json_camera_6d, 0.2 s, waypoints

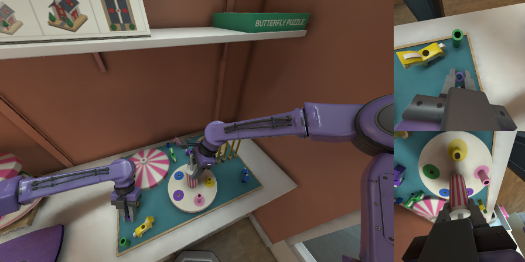R -17 165 542, -41 75 52, 29 65 -71, 44. L -273 345 531, -1 97 24, -100 -1 1, 21. Base. Camera 1427, 0 -74 -67
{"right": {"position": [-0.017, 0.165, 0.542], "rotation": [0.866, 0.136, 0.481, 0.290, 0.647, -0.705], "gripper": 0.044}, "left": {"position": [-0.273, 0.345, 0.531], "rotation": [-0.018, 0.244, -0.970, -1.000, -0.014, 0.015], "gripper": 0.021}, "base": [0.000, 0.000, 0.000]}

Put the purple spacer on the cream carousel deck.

{"right": {"position": [-0.017, 0.164, 0.542], "rotation": [0.871, 0.144, 0.470, 0.277, 0.645, -0.712], "gripper": 0.061}, "left": {"position": [-0.273, 0.344, 0.530], "rotation": [-0.018, 0.255, -0.967, -1.000, -0.012, 0.016], "gripper": 0.013}, "base": [0.000, 0.000, 0.000]}
